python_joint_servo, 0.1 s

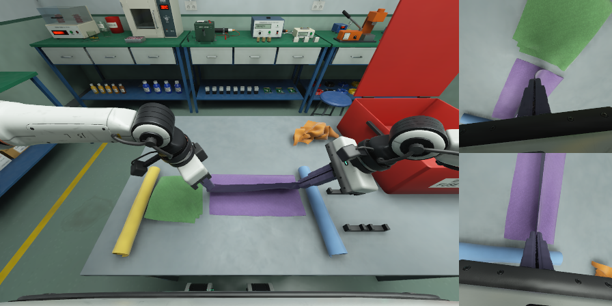R joints 107 76 -116 127 -88 57 -43, 395 -232 883, 20 35 -92, 98 0 21, 2. L joints 93 39 -98 122 -96 68 -151, 390 62 884, 11 -26 -96, 82 57 -6, 2. Torso joints 332. Base. Head 0 48. Camera 149 0 1299, 67 0 -74, 0 -100 0
right.servo_j([1.862, 1.322, -2.024, 2.221, -1.539, 0.989, -0.749])
right.gripper.move(0.002)
left.servo_j([1.629, 0.683, -1.718, 2.123, -1.671, 1.180, -2.641])
left.gripper.move(0.002)
torso.move(0.332)
base.move(0.000, 0.000, 0.000)
head.move(-0.002, 0.839)

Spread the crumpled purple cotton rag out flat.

right.servo_j([1.820, 1.370, -2.057, 2.280, -1.635, 0.944, -0.723])
right.gripper.move(0.000)
left.servo_j([1.610, 0.690, -1.762, 2.187, -1.749, 1.153, -2.616])
left.gripper.move(0.000)
